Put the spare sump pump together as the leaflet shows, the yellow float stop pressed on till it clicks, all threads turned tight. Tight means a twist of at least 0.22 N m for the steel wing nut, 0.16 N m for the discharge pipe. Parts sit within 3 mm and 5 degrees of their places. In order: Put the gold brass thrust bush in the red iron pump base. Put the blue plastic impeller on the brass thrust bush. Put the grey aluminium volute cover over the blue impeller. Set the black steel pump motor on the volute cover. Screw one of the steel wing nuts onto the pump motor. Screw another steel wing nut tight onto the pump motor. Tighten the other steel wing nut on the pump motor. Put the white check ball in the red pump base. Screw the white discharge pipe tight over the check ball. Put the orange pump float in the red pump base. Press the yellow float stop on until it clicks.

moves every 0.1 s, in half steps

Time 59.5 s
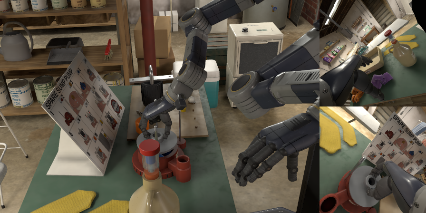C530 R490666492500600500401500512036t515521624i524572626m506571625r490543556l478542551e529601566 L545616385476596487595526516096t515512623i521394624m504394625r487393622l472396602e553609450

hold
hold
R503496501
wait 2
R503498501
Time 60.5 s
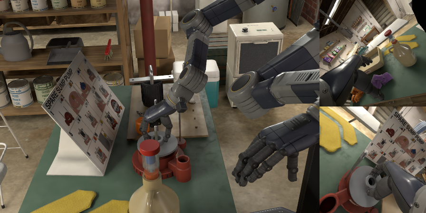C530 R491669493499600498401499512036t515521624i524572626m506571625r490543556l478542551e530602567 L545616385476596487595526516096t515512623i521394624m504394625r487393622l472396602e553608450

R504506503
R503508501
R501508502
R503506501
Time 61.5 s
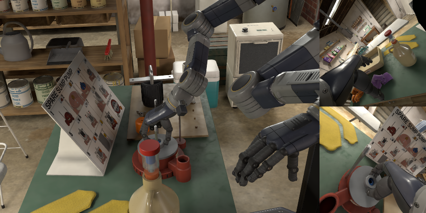C530 R491672493499600498401499512039t515519624i524573625m506572625r490543556l478542551e531604566 L545616385476596487595526516096t515512623i521394624m504394625r487393622l472396602e553608450

Rt500497500i499503500m500503500
Rt500497500i499504500m500504500
Rt500494500i500507500m500507500r500500503l501498502
Rt500496500r500499504l500499503
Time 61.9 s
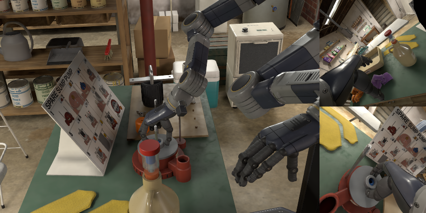C530 R491672493499600498401499512049t514514624i524579625m506578625r490542557l478541552e531604566 L545616385476596487595526516096t515512623i521394624m504394625r487393622l472396602e553609450

Ri500503500r500498507l501498506
R503498501l500500504
Rr500500504l500499502
Rr500500502l500500502
Rr500500502
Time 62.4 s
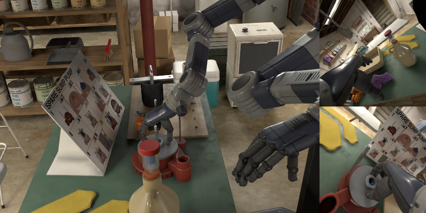C530 R491672492499600498401499512052t514513624i524580625m506580625r490541564l478540558e531604566 L545616385476596487595526516096t515512623i521394624m504394625r487393622l472396602e553608450

hold
Rr500500502l500500501
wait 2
R503476501l501499501
R503450501e486478507
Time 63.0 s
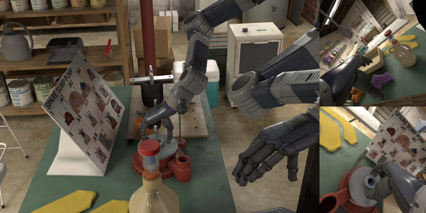C530 R491669492499600498401499512052t514513624i524580625m506580625r490541566l479539559e531603567 L545616385476596487595526516096t515512623i521394624m504394625r487393622l472396602e553608450

R501422502e479466508
R502404504502500499500e478460509
R501394511e479458512
R499396525503498496500t501505500i500496500m500496500e483458524
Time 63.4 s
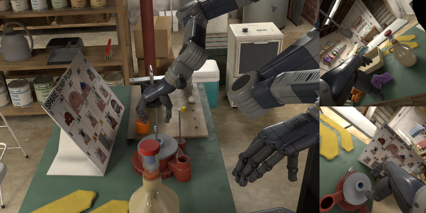C530 R491648494499600499401499512052t514513624i524580625m506580625r490541566l479539560e526595569 L545616384476596487595526516096t515512623i521394624m504394625r487393622l472396602e553608450

R497412553i500495500m500495500e495464549
R496434580502496499500t500505500i500495500m500495500e511472577
R495462600500492500500t500504500i500495500m500495500e529480597
R495482609500492500500t500504500e544488605
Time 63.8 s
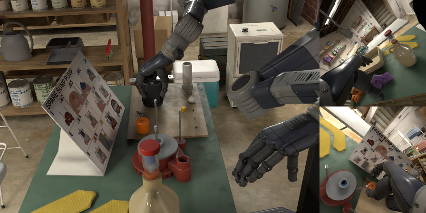C530 R489636512500600500400500508040t515519624i524574625m506574625r490541566l479539560e529589585 L545616385476596487595526516096t515512623i521394624m504394625r487393622l472396602e553608450

R494494612500492500500t500502500i500499500m500499500e556490602
R493502610500492500500t500508499i500496499m500496499r500500498l500501498e567492597
R495504609500492500500t500501500i500499500m500498500r500500499l500501500e574490589
R496504611500494500500t500506499i500496499m500496499r500500498l500500499e579486581
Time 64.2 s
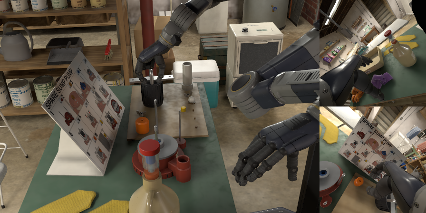C530 R488636536500600500400500502032t515524624i524571625m506570625r490541565l479540559e543587607 L545616385476596487595526516096t515512623i521394624m504394625r487393622l472396602e553609450

R494502612502494499500t500497500i500502500m500502500r500500501l500500501e581482572
R495502609500492500500e582480560
R495504609500492500500t500497501i500502501l500500501e581478552
R494504612500494500500e576476543
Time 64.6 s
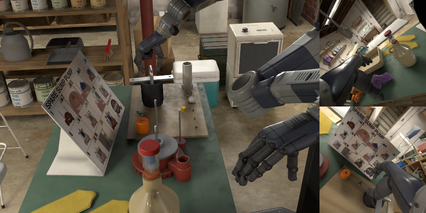C530 R487637560500600500400500496036t515521624i524572625m506572625r490541566l479539559e562583621 L545616385476596487595526516096t515512623i521394624m504394625r487393622l472396602e553609450

R493504610500494500500e570474535
R494506607500492500500e562472528
R496514602500492500500e554478520
R498522592
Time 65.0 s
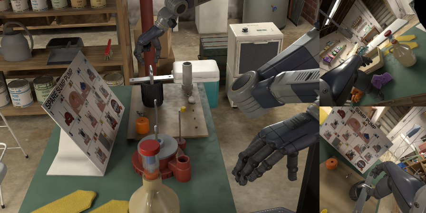C530 R485640584500600499400500491035t515522625i523572626m506572625r490541566l478539560e576577627 L545615385476596487595526516096t515512623i521394624m504394625r487393622l472396602e553609450

R498530556501498502500
R501536520
R503524501
hold
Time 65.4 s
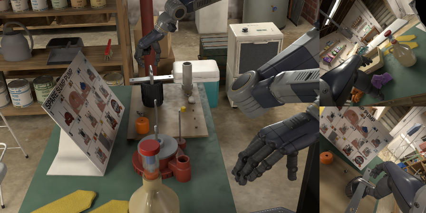C530 R485646589500600500400500491035t515522625i523572626m506572625r490541566l478539560e580580627 L545615385476596487595526516096t515512623i521394624m504394625r487393622l472396602e553609450

hold
hold
hold
R505516497
R509534496502500499500
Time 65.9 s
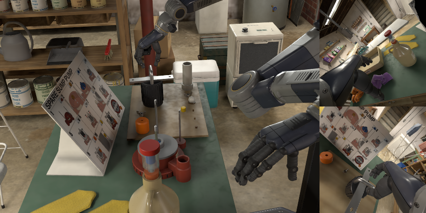C530 R485647589500600500400500491035t515522625i523572626m506572625r490541566l478539560e580581627 L545615385476596487595526516096t515512623i521394624m504394625r487393622l472396602e553609450

R507540497
R504534498e495516494
R504520498e495504498
R504504498500500500500e496498500
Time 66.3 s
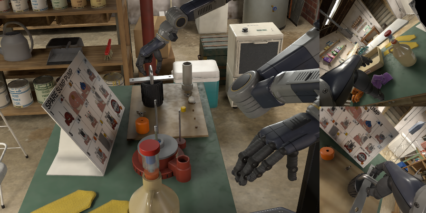C530 R486655588500600500400500491035t515522625i523572626m506572625r490541566l478539560e580584626 L545616385476596487595526516096t515512623i521394624m504394625r487393622l472396602e553609450

Re497500499
hold
Rt500505500i500495500m500497501
Rt500506500i500494500m500496501
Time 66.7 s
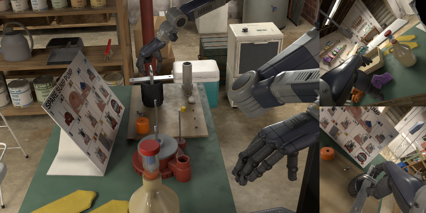C530 R486655588500600500400500491034t515523625i524571626m506572625r490541566l478539560e580584626 L545615385476596487595526516096t515512623i521394624m504394625r487393622l472396602e553608450

Rt500506500i500494500m500495500
Rt500505500i500494500m500494500
Rt500505500i500494500m500494500
Rt500504500i500494500m500495500
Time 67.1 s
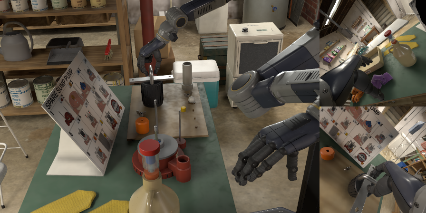C530 R486655588500600500400500491019t515530625i524563626m506565626r490541566l478539560e580584626 L545615385476596487595526516096t515512623i521394624m504394625r487393622l472396602e553608450

Rt500504500i500494500m500494500
Rt500505500i500494500m500494500
Rt500505500i500494500m500494500
Rt500505500i500493500m500494500
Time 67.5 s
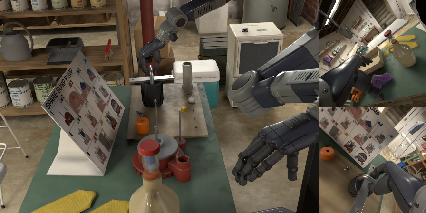C530 R486655588500600500400500491006t515535625i524556626m506558626r490541566l478539560e580584626 L545615385476596487595526516096t515512623i521394624m504394625r487393622l472396602e553608450

Rt500505500m500494500
Rt500505500i500497499m500494500
Rt500503499i499493498m500498499
Rt501510496i497489496m500497497r500500498l500500498
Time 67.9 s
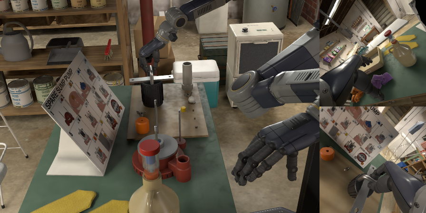C530 R486655588500600500400500491001t515537625i525555627m506551626r490541566l478539560e580584626 L545616385476596487595526516096t515512623i521394624m504394625r487393622l472396602e553608450

Rt502518493i496487495m499495496r500500497
Rt502520492i496487495m499494496l501500497
Rr500500497
R502494499r500500497l501501498
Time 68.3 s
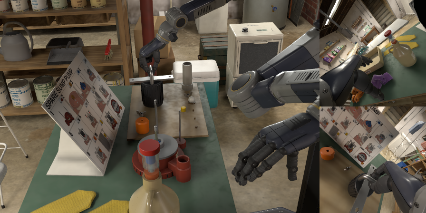C530 R486655588500600500400500491000t516540624i524553626m506549623r490541563l479539557e580584626 L545615385476596487595526516096t515512623i521394624m504394625r487393622l472396602e553608450

R502480499t501517493l501501498
R502460499m500497499r500500497l500500498
R502432499m500496498l500500498
R503414496
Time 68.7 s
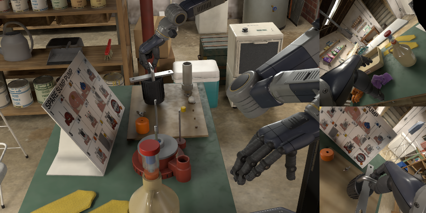C530 R486650589501600500400501491000t514540624i524552626m506550624r490540560l479540554e580581627 L544615385476596487595526516096t515512623i521394624m504394625r487393622l472396602e553608450

R505398496r500501497l500501498e497446512
R504400494e496448511
R503408488e493450508
R504416480498500501500r499501499l500501499e488456503
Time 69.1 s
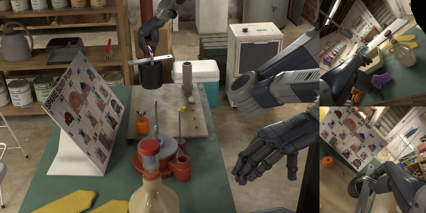C530 R486631588500600500400500491000t514540624i524552626m506550624r490541557l479541552e580571629 L545615385476596487595526516096t515512623i521394624m504394625r487393622l472396602e553609450

R504420471e485464501
R504428462500496500500e480462501
R505436451500484500500r500501499l500500499e474468497
R506444444501472502500e476474496
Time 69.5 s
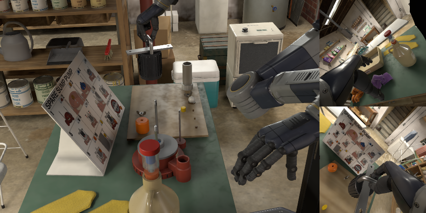C530 R486618580501600500401500486000t514540624i524552626m506550624r490542557l478542551e577564629 L544615385476596487595526516096t515512623i521394624m504394625r487393622l472396602e553609449

R506450439501468502500e473478495
R507456432500468500500e465486492
R508460429498470501500e462490490
R507466428498472501500e456492488
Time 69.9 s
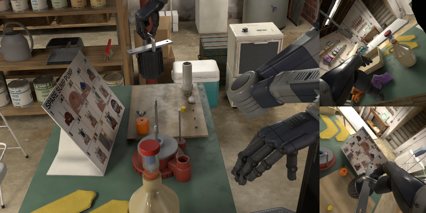C530 R487611566500600500407500463000t514540624i524552626m506550624r490543556l478542551e571561628 L545615385476596487595526516096t515512623i521394624m504394625r487393622l472396602e553608450

R507468428500472500500e456490483
R508468425500472500500e455488484
R508468425500474500500e450490480
R509468427500474500500e448492476
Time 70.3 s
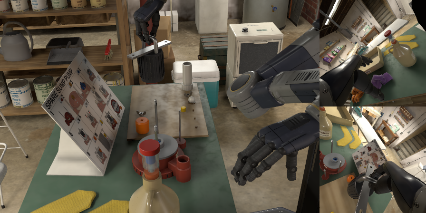C530 R488607551500600500417500444000t514540624i524552626m506550624r490543556l478542551e561560624 L544616385476596487595526516096t515512623i521394624m504394625r487393622l472396602e553609450

R507468428498472501500e449492473
R509468427498472501500e448492470
R509468427500474500500e446492466
R509468427501474502500e447490464
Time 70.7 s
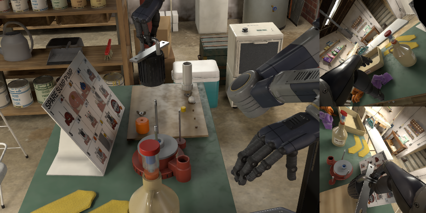C530 R488603535500600500430500428000t514540624i524552626m506550624r490543556l478542551e551559618 L544615385476596487595526516096t515512623i521394624m504394625r487393622l472396602e553608450

R509468427498472501500e447494459
R507466428498472501500e448494456
R509468427500474500500e449490454
R509470427500472500500e449494449
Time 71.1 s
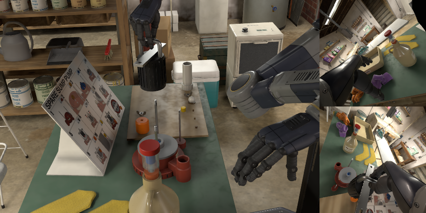C530 R489599519500600500447500415000t514540624i524552626m506550624r490543556l478542551e540558609 L545616385476596487595526516096t515512623i521394624m504394625r487393622l472396602e553608450

R509472427499470503500e452498448
R510478429499468503500e456500446
R510486433500468500500e456510441
R508494438500468500500e462512445
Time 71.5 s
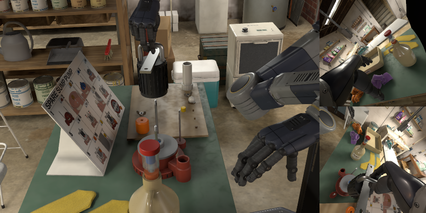C530 R490597504500600500469500405000t514540624i524552626m506550624r490543556l478542551e530559598 L545616385476596487595526516096t515512623i521394624m504394625r487393622l472396602e553609449

R507512446498478501500e470512452
R507528454498488501500e479518461
R507542468e485526469
R506554479e492528484 Le499500503
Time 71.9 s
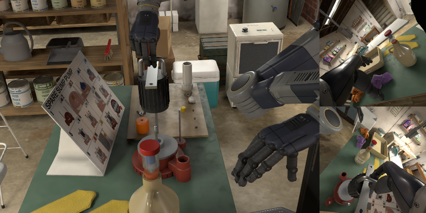C530 R490605493500600500480500402000t514540624i524552626m506550624r490543556l478542551e525563590 L544616385476596487595526516096t515512623i521394624m504394625r487393622l472396602e553608450

R507562492e499532494
R504562500e501534497
R503556501e503534496
R504554503e502530495
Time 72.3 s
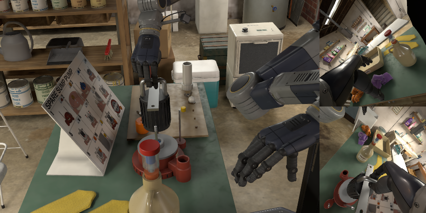C530 R491621492500600500480500402000t514540624i524552626m506550624r490543556l478542551e526572589 L545616385476596487595526516096t515512623i521394624m504394625r487393622l472396602e553609450

R504538500e502522495
R505524502e500514496
R504506500e499508494
Re497500495
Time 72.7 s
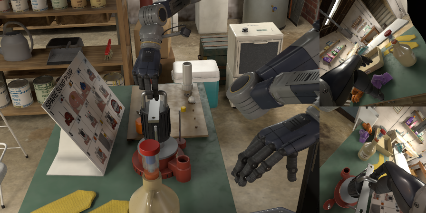C530 R491629492500600500480500402000t514540624i524552626m506550624r490543556l478542551e526576589 L545616385476596487595526516096t515512623i521394624m504394625r487393622l472396602e553608450

hold
hold
hold
hold
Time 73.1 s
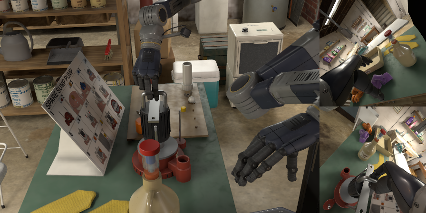C530 R491629492500600499480499402000t514540624i524552626m506550624r490543556l478542551e526576589 L545616385476596487595526516096t515512623i521394624m504394625r487393622l472396602e553609450

hold
hold
R505486502
hold
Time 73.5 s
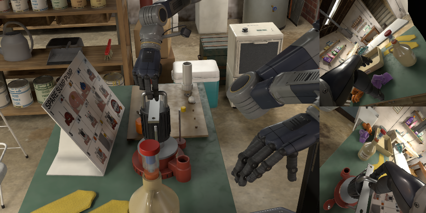C530 R491629492500600499480499402000t514540624i524552626m506550624r490543556l478542551e526576589 L545616385476596487595526516096t515512623i521394624m504394625r487393622l472396602e553609450

hold
hold
R504490500502498499500
R507494501502496499500
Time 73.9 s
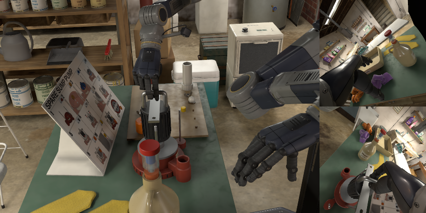C530 R491629492500600500480500402000t514540624i524552626m506550624r490543556l478542551e526576589 L545616385476596487595526516096t515512623i521394624m504394625r487393622l472396602e553609450

R507498501500494500500
R505500502
R504498500
R504498500
